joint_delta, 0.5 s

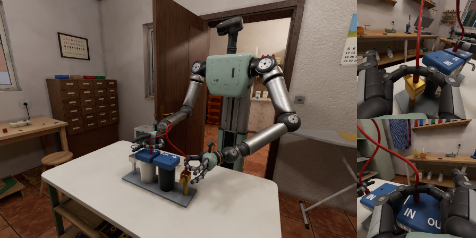R joints 14 7 -11 76 -24 3 95, 722 -60 204, 83 56 -4, 56 -83 4, 0, tips 0 -8 130, 23 77 145, 0 5 130, -23 78 145. L joints 22 34 -61 80 26 5 137, 679 119 161, 89 -45 -4, -44 -89 5, 0, tips 0 9 129, 23 -89 140, 0 -3 129, -23 -78 145. Torso joints 895. Base. Camera 1166 494 521, -73 -63 -25, -66 75 2

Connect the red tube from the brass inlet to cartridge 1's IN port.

R498500500503502504496500t500524477i500500500m500465463r500500500 L498502499503505503499500t500486491i500507504m500520486r500507503 B500500500
